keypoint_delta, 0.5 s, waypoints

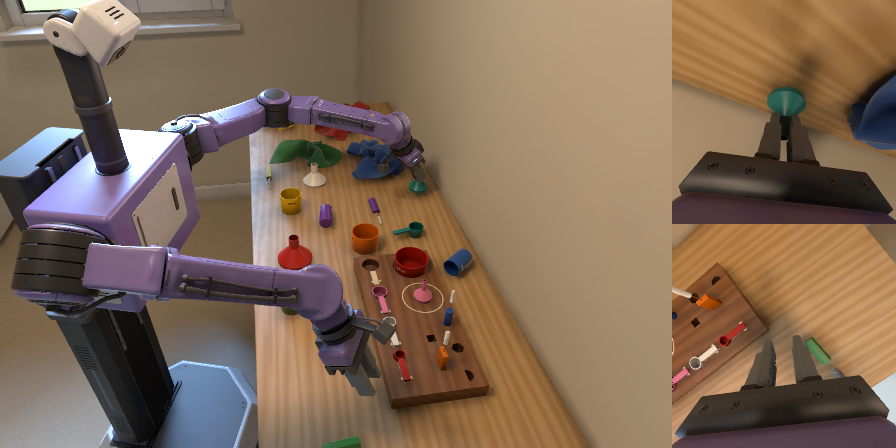R 52 710 488, 40 91 -11, -31 2 -95, 26. L 246 781 1250, 45 86 22, -45 0 89, 14. Base. Camera 844, 0 61 79, 100 0 0

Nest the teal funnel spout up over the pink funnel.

R499500499501499501501499501 L476439344529501420492502442
